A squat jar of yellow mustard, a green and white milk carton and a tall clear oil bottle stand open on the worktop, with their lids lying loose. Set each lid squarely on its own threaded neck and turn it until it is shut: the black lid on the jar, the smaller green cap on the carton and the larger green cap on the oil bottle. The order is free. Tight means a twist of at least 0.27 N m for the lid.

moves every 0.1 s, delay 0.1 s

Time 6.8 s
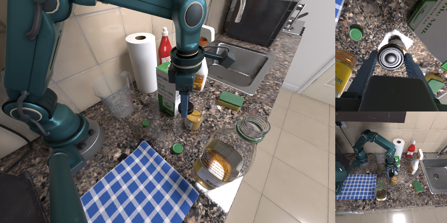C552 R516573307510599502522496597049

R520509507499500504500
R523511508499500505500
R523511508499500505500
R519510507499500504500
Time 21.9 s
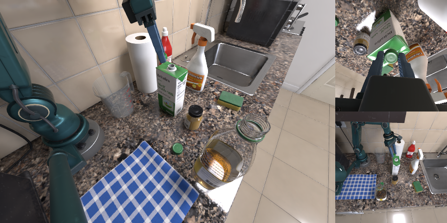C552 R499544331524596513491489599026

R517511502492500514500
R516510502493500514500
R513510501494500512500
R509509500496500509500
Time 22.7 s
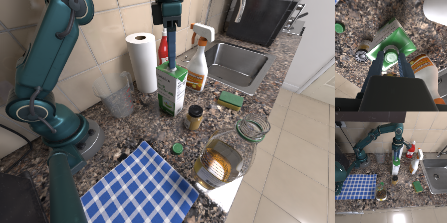C552 R505550331505600502492498600026

R500506500
R500504500
hold
R501502501500500500500
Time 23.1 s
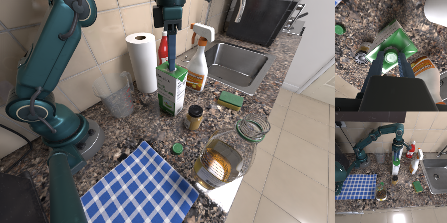C552 R505551331503600502492499600026

hold
hold
hold
R501503501500510500500
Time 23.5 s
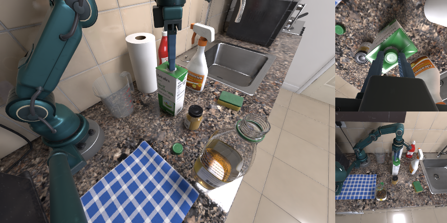C552 R505551331503600501492499600026

R500504500501521500500
R500505500501537501500
R501505501502551501500
R501505501502563501500
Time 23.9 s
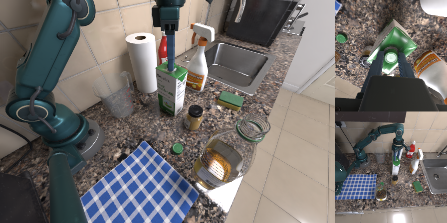C552 R505551331503600501530498595026

R501505501503571501500
R501505501503576501500
R501505502504578501500
R501505502504579501500
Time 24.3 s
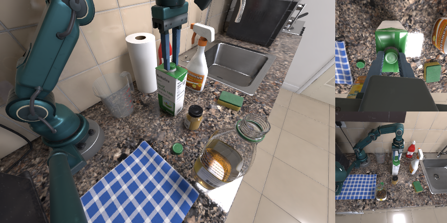C552 R504551331503600501584497555026

R502505502504580501500
R502505502503580501500
R502505502503580501500
R502505502503579501500
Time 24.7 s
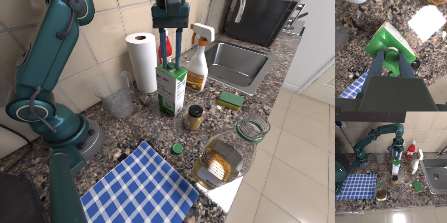C552 R504551331503600501593497464026

R502505502503579501500
R501505501503580501500
R501505501503580501500
R501506501503580501500
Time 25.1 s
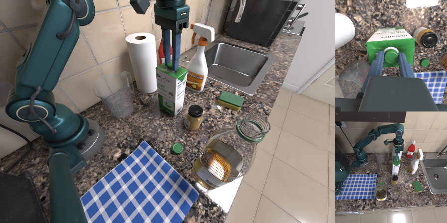C552 R505551331504600501545499411026

R501506501503579502500
R501507502503579502500
R501508502504579502500
R501508502504577501500
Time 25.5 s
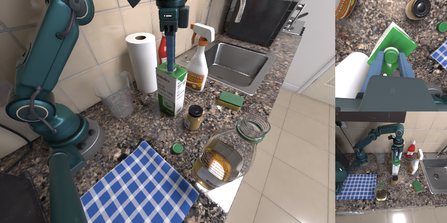C552 R505551331504600501465502406026

R501509502504573501500
R501508502503566501500
R501508502503558502500
R501508502502549502500
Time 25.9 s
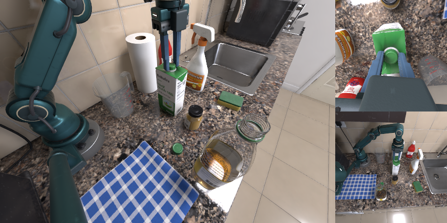C552 R505552331504600501409504459026

R501508501502541501500
R501508501502535501500
R501508502502531501500
R502508503502527500500
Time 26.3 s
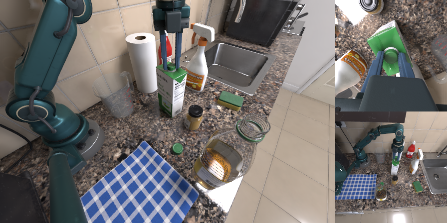C552 R504552331503600501400503492026

R502507503501523500500
R502504503
R502500503501505500500
R502500502501494500500
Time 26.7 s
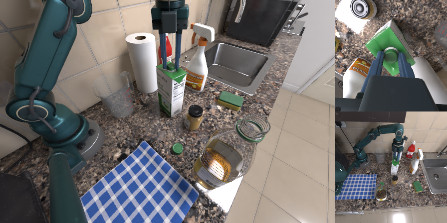C552 R504552331503600501401503510026

R502499502500484500500
R502499502500478499500
R501500501500477499500
R500502500
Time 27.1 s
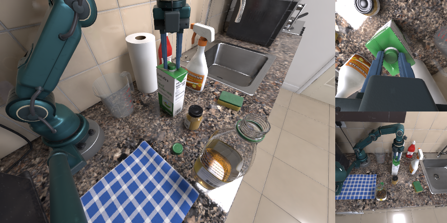C552 R505552331503600501400503491026

R500505500500494500500
R501506500500505500500
R501507500500512500500
R501507500500516500500
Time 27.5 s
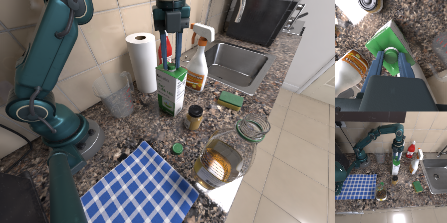C552 R505552331503600501400503491026

R501507501501517500500
R502507502501517500500
R502507502501517501500
hold
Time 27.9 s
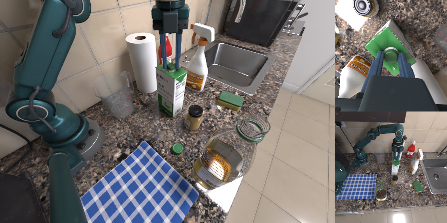C552 R504552331503600502400503508026

hold
R502507501500505500500
hold
hold
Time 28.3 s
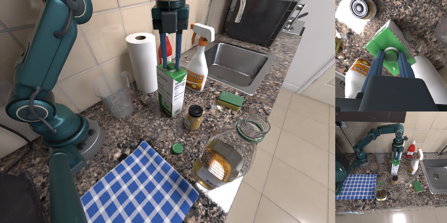C552 R505552331504600502401503512026

hold
R501504501
R501501501
hold
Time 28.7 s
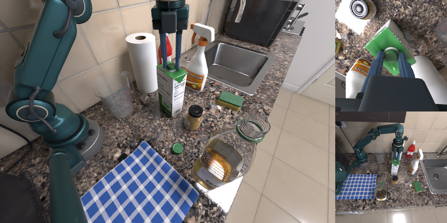C552 R505552331503600501401503512026

R501500501500501500518
hold
hold
hold
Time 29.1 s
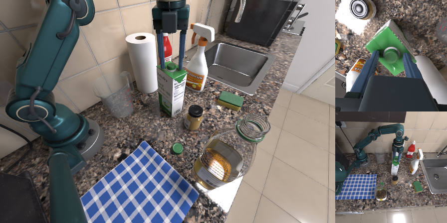C552 R505552331503600501401503513044

hold
hold
R499491495501500499500
R498483490501500498500
R497481484501500496500
